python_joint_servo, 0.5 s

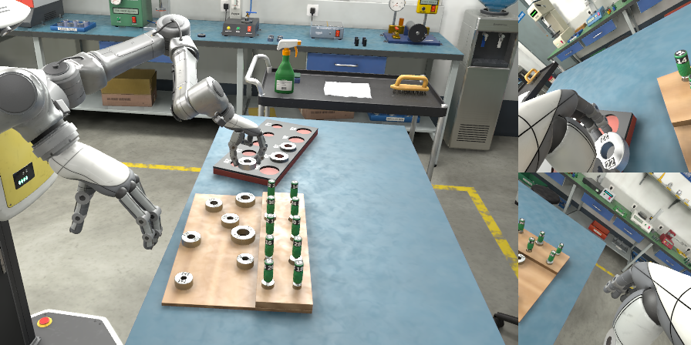R joints 51 94 -16 115 -91 87 -142, 495 -355 262, 0 0 -100, 100 0 0, 104, tips 9 -10 133, 25 112 135, 7 113 135, -11 113 131. L joints 89 78 -96 134 52 -82 115, 591 304 76, 2 2 -100, -84 -53 -3, 46, tips 13 -18 134, 26 -80 136, 7 -80 136, -11 -47 60. Torso joints 590. Base. Camera 795 -953 694, -12 88 -46, 99 15 3
right.servo_j([0.891, 1.635, -0.271, 2.005, -1.586, 1.516, -2.471])
right.gripper.move(0.104)
right.move_thumb(0.009, -0.010, 0.133)
right.move_index(0.025, 0.112, 0.135)
right.move_middle(0.007, 0.113, 0.135)
right.move_ring(-0.011, 0.113, 0.131)
left.servo_j([1.545, 1.353, -1.679, 2.338, 0.904, -1.440, 2.004])
left.gripper.move(0.046)
left.move_thumb(0.013, -0.018, 0.134)
left.move_index(0.026, -0.080, 0.136)
left.move_middle(0.007, -0.080, 0.136)
left.move_ring(-0.011, -0.047, 0.060)
torso.move(0.590)
base.move(0.000, 0.000, 0.000)

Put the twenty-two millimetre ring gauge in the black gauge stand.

right.servo_j([0.890, 1.635, -0.272, 2.006, -1.587, 1.515, -2.471])
left.servo_j([1.496, 1.501, -1.703, 2.105, 0.902, -1.207, 1.763])
left.gripper.move(0.031)
left.move_thumb(0.014, -0.030, 0.132)
left.move_index(0.025, -0.075, 0.135)
left.move_middle(0.007, -0.074, 0.134)
